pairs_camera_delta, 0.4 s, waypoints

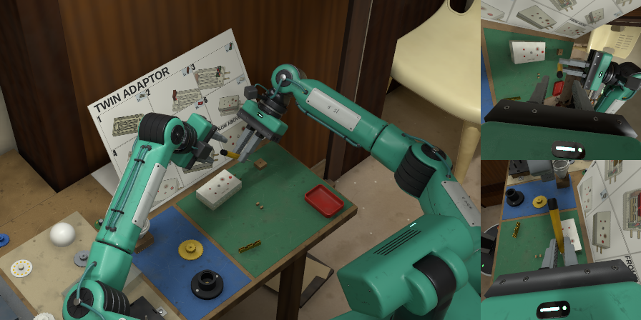R -1 -12 1876, -55 82 16, -68 -55 48, 13. L -57 -25 1780, 49 15 86, 55 -82 -17, 45. Camera 1493, 2 -67 -74

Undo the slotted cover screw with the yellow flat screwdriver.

R: position x=+1 y=+0 z=+0 grip=-13 | L: position x=+34 y=+12 z=+64 rotation rx=-0.1 ry=+0.1 rz=+0.0
